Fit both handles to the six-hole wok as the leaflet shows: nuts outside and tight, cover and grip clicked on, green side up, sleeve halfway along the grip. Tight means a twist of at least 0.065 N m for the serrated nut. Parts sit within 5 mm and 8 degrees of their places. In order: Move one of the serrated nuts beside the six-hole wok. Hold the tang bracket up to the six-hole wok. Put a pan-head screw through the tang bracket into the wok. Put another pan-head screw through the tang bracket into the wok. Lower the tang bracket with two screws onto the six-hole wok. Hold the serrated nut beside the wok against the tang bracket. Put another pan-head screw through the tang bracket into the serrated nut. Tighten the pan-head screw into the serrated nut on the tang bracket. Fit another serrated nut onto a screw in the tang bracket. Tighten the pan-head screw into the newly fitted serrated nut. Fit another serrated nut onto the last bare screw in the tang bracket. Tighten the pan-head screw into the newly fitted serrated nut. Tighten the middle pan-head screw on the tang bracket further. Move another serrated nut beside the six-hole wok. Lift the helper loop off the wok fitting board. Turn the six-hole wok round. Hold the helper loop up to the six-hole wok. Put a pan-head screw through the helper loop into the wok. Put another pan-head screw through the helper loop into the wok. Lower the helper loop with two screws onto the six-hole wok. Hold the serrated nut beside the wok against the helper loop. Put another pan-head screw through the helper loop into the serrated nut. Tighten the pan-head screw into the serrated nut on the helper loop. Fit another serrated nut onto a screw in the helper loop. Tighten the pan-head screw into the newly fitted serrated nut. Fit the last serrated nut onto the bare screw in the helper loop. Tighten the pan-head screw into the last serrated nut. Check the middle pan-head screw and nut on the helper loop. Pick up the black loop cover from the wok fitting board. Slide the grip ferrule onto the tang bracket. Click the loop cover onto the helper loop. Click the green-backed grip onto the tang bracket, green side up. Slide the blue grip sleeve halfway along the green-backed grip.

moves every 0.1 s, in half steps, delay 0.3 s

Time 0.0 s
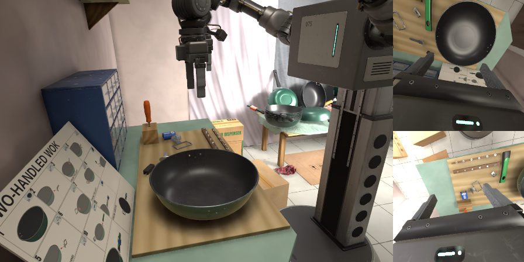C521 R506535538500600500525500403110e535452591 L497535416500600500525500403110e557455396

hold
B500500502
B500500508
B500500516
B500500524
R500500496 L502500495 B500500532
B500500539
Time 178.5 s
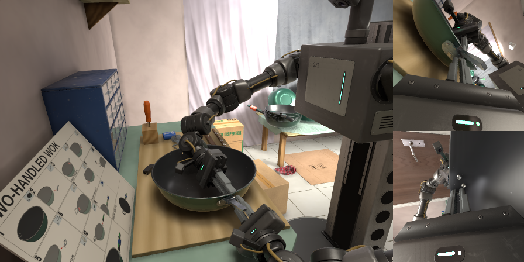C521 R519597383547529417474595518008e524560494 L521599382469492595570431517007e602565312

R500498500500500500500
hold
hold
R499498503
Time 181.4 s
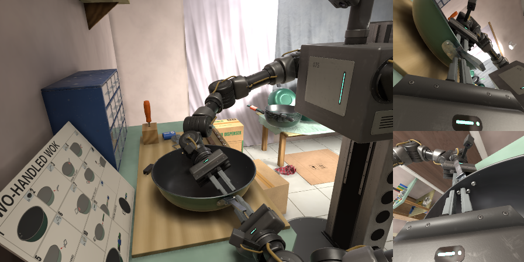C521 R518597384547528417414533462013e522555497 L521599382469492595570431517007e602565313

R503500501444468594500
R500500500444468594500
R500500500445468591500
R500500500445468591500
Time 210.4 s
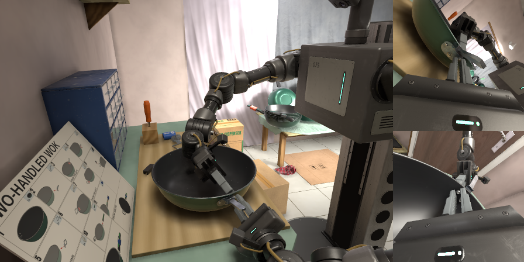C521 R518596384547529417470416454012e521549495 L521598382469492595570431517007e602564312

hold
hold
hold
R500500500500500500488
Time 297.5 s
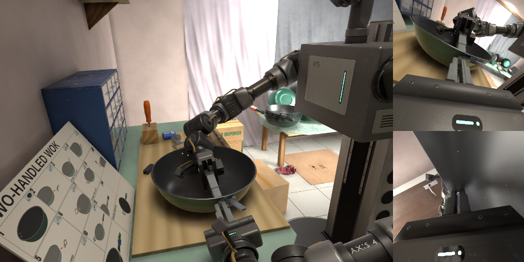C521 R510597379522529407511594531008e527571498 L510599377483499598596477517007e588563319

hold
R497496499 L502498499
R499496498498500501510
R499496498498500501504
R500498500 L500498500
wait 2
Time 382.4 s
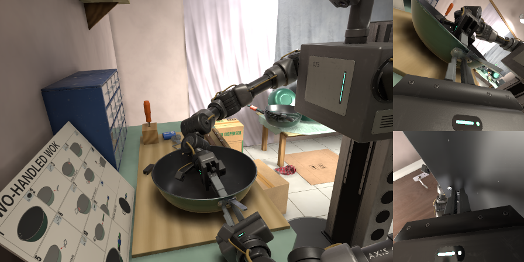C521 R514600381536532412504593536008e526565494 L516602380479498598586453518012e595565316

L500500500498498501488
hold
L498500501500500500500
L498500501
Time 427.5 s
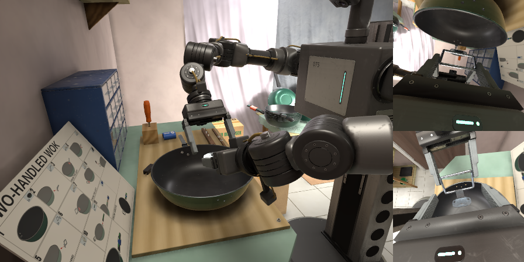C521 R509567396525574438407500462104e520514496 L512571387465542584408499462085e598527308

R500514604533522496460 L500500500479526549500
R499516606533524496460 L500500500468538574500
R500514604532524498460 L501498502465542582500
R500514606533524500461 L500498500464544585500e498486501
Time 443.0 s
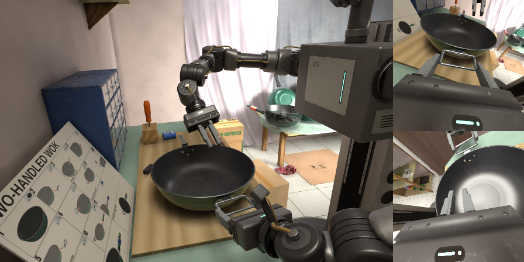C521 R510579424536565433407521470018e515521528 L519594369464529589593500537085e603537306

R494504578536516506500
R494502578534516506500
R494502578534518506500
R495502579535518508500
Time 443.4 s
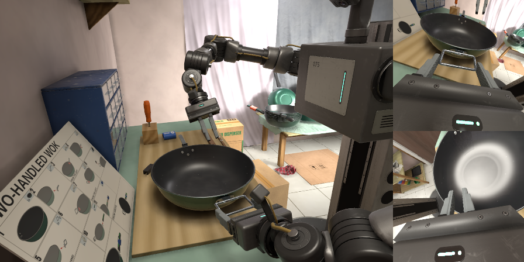C521 R509580440528580448404524486018e517511534 L519594369464529589593500537085e603537306

R495502579533518509500
R496502581531518510500
R493502585532520512500
R493504589532520512500e517464512
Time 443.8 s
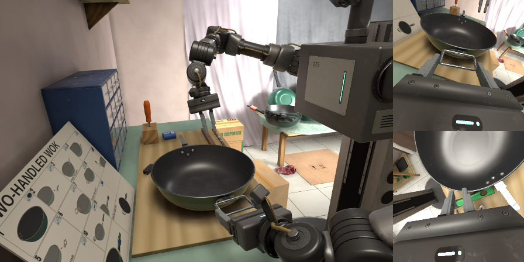C521 R509581454520591463403522501018e520503537 L519594369464529589593500537085e603537306

R494508591530520513500e515470513
R494514591528520513500e512478516
R495518590522514510500
R496524588514508507500
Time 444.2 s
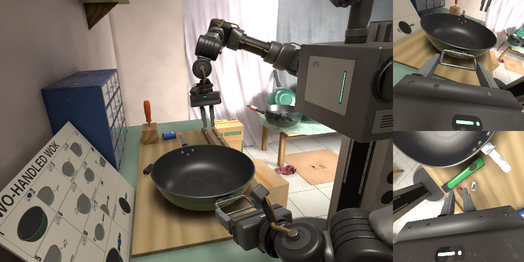C521 R507581473508598485403511521018e523496540 L519594369464529589593500537085e603537306

R496528586
R496534588
R497540594
R498544600
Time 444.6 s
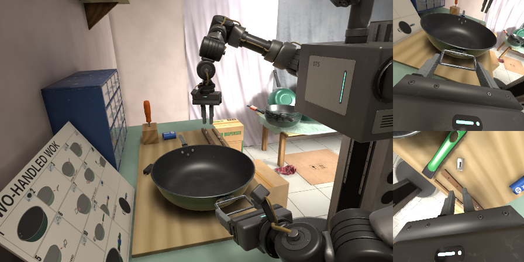C521 R507585492500600499405501532018e526494547 L519594369464529589593500537085e603537306

R499546602e526530580
R497544598
R498536580
R498526558
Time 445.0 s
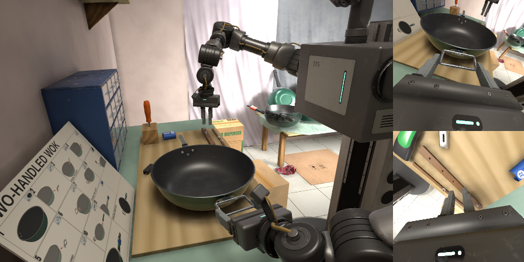C521 R506593511500600500405500532018e529500563 L519594369464529589593500537085e603537306

R500514529
R500504509
hold
hold
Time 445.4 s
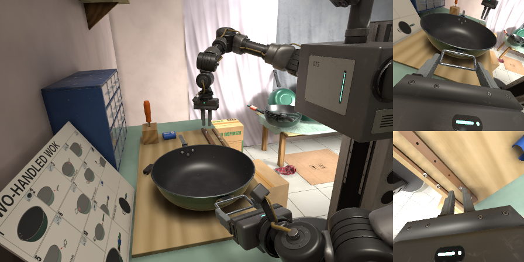C521 R506600527500600500405500532018e534505575 L519594369464529589593500537085e603537306

hold
R499522498
R496542495
R496542495e488536497
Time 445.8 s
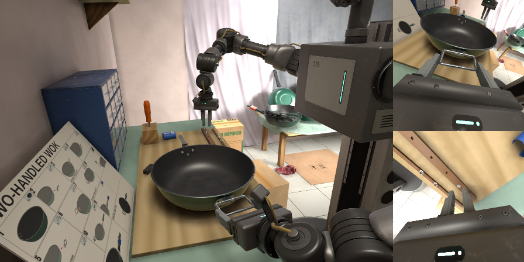C521 R506601528500600500405500532018e535506576 L519594369464529589593500537085e603537306

R497526497e494534505
R500512500e498518505
R500506500
hold
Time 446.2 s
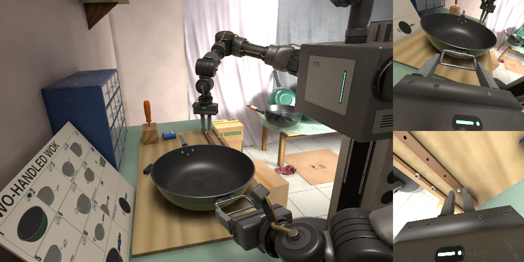C521 R505607528500600500405500532018e533510575 L519594369464529589593500537085e603537306

hold
hold
hold
R503500501
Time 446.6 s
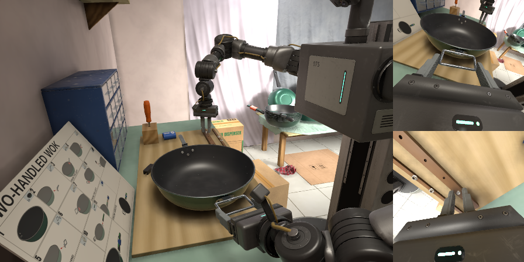C521 R505609528500600500405500532018e532513575 L519594369464529589593500537085e603537306

hold
R501500502
hold
hold
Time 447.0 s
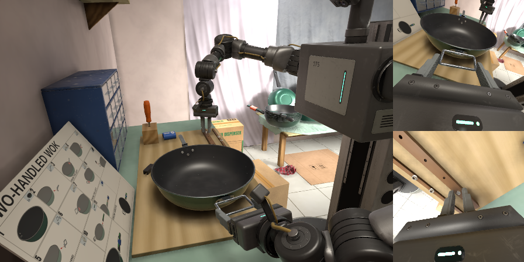C521 R505609528500600500405500532018e532513575 L519594369464529589593500537085e603537306

hold
R500500500500502500482
hold
R500500500500500500500
hold
R501482497
R500454491498500501500
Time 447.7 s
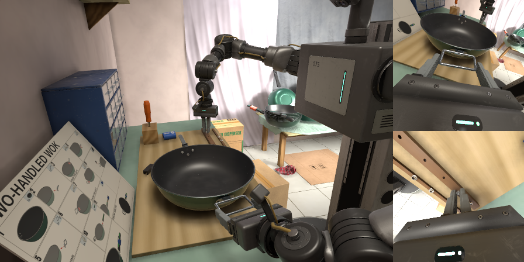C521 R505609528500600500406500533008e532513575 L519594369464529589593500537085e603537306

R500428471494498501500
R501414445487496500500
R502418424484494499500
R500424414482492499500
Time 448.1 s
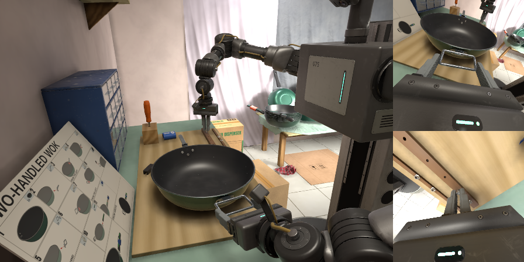C521 R505607528500600500405500533008e533511576 L519594369464529589593500537085e603537306

R502438409479490498500e495470474
R500450401472488497500e494482477
R502466389467486495500
R502480380464484494500
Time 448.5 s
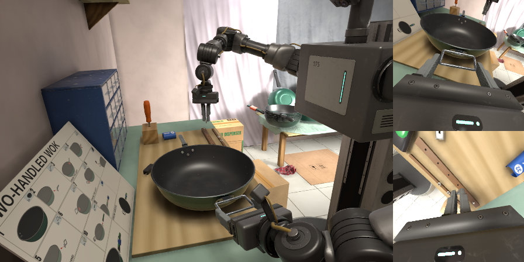C521 R505589513500599489404503529008e533503573 L519594369464529589593500537085e603537306

R501488374463484495500
R499494375461484496500
R500496377461484496500
R500496377460484499500e472544464
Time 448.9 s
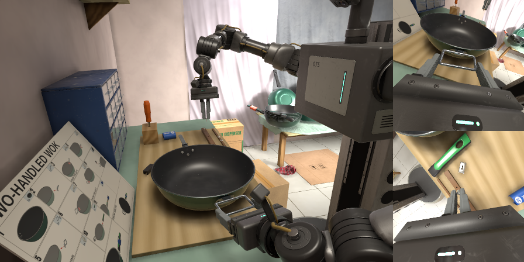C521 R505581495503596473402509520008e530502567 L519594369464529589593500537085e603537306

R500496377460486499500
R500496377458486500500
R499496379459488501500
R499494379460488503500
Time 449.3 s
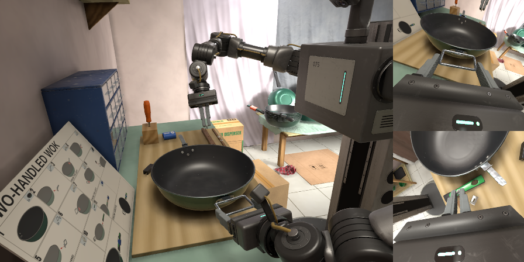C521 R505579466511584447401515503008e524510560 L519594369464529589593500537085e603537306

R500494377460488503500
R498494377459490501500
R499494379459492501500
R499494384458492504500
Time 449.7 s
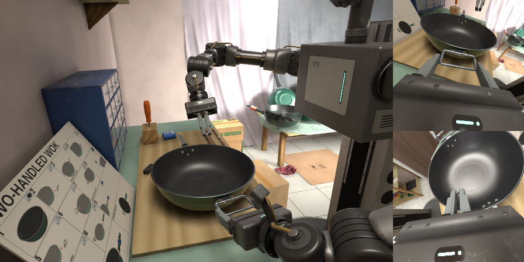C521 R505578441517567427401513490008e519521550 L519594369464529589593500537085e603537306

R500500390460494505500e494566426
R501510402462494504500e500566429
R503524417473496504500e506568433
R504542432486500502500e508558437
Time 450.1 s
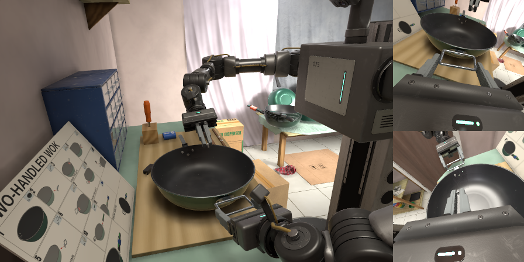C521 R504577420521548415402508480008e515535536 L519594369464529589593500537085e603537306

R506556442
R509566454
R509560463
R506548475
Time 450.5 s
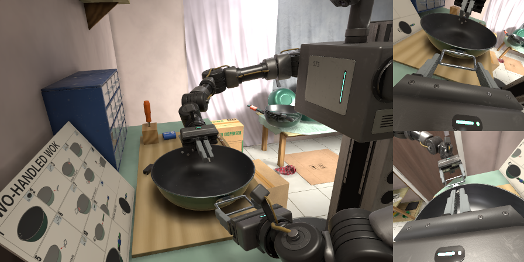C521 R505579401524529407403501475008e516547522 L519594369464529589593500537085e603537306

R502530486
hold
hold
hold
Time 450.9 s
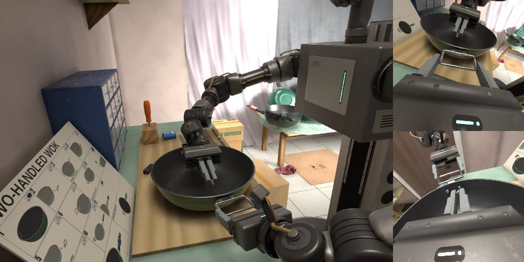C521 R506592391524528407403500475008e518555512 L519594369464529589593500537085e603537306

hold
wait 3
R507506481 L501498502
R510512465
R512512464 L502498499
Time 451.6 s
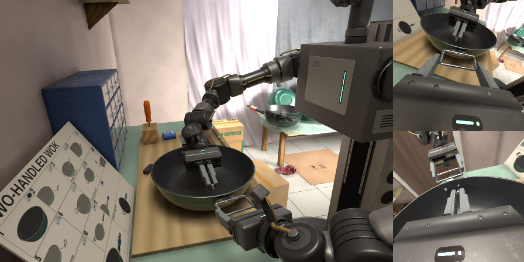C521 R506594390523528407403500476008e519556511 L519594369464529589593500537085e603537306

R506506480
R503502492
R501500497
hold
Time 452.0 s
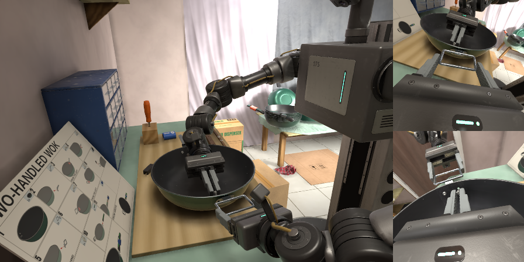C521 R508596385524528407403500476008e520557506 L519594369464529589593500537085e603537306

hold
hold
R500500500
hold
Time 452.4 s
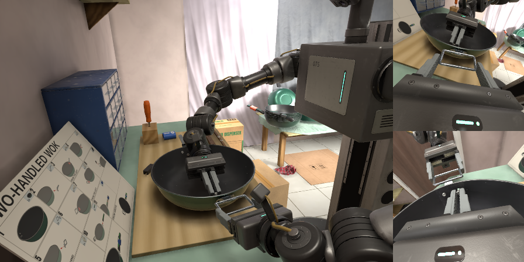C521 R508596384523528407403500476008e520557505 L519594369464529589593500537085e603537306

hold
R500500496
R501502493
R503502492
R502502495
hold
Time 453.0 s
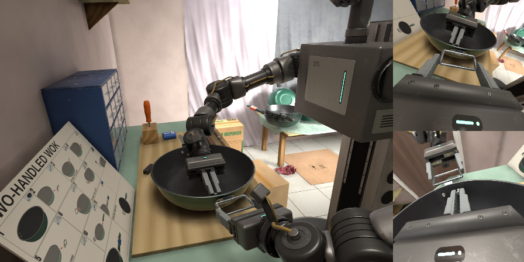C521 R508596383523528407403500476008e520557504 L519594369464529589593500537085e603537306

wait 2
R501500497
R502500495
R503502492
R502502495
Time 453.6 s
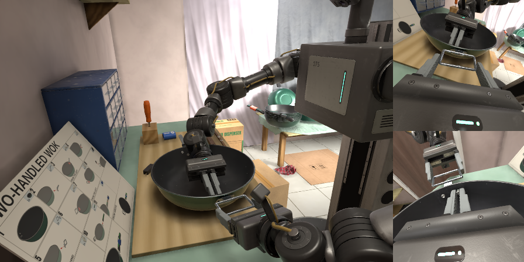C521 R508597382523528407403500476008e521558503 L519594369464529589593500537085e603537306

hold
R501500497
hold
hold
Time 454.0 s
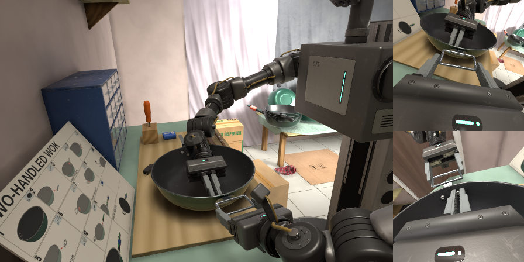C521 R509597381523528407403500476008e521558502 L519594369464529589593500537085e603537306

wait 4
R501500497
hold
hold
L500500500
R500502500
hold
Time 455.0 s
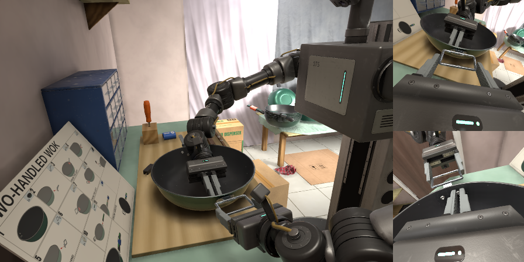C521 R509597381523528407403500476008e521558501 L519594369464529589593500537085e603537306

R500502500500500500510
R500500500500500500506
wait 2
R501498502 L500500500
R497494517
R493486532503500503540
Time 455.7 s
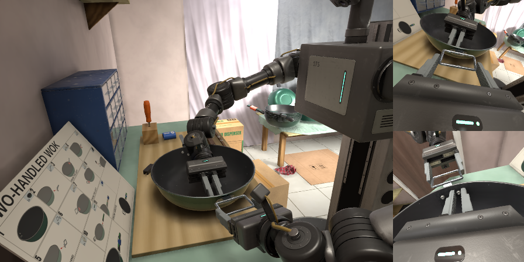C521 R509597381523528407403500476014e521558501 L519594369464529589593500537085e603537306

R491480533516496506540
R495478522528492509540
R499478512535490513540
R502480508537490514540
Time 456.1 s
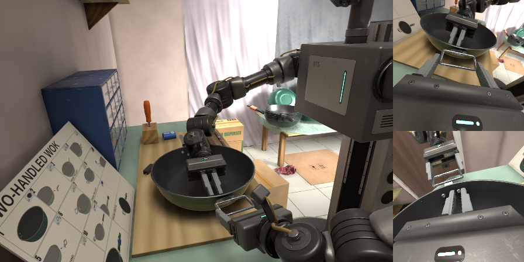C521 R508596384523529407403500476014e520557505 L519594369464529589593500537085e603537306

R503478507536490512540
R503476505536492512537
R508478498536490512500
R516484486535490513500
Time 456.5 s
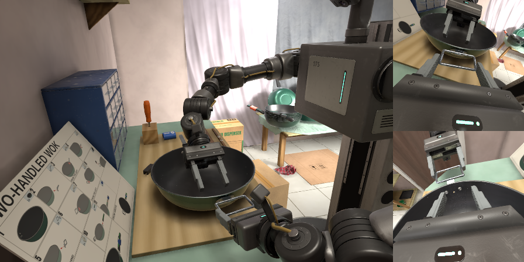C521 R508592387525550417405499470067e518541502 L519594369464529589593500537085e603537306

R527492468523494507500
R534496455511498504500
R534506454
R528516456
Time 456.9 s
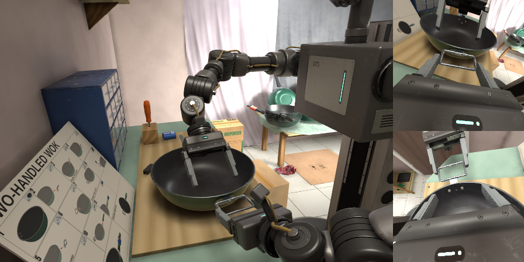C521 R509588387526568432407500464104e521525489 L519594369464529589593500537085e603537306

R520526462
R514530469
R510526478
R507516486
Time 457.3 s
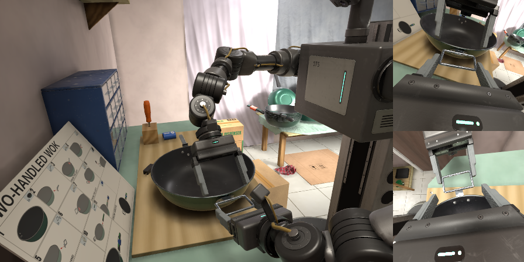C521 R515588378525574438407500462104e526524479 L519594369464529589593500537085e603537306

R504506494
hold
L501500502
hold
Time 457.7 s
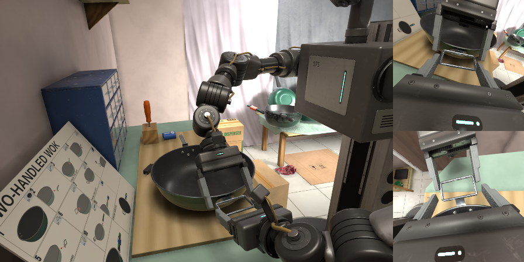C521 R517594372525574438407500462104e529528473 L519594369464529589593500537085e603537306

hold
R500500500500500500460
R500500500500500500460
R500500500500500500460
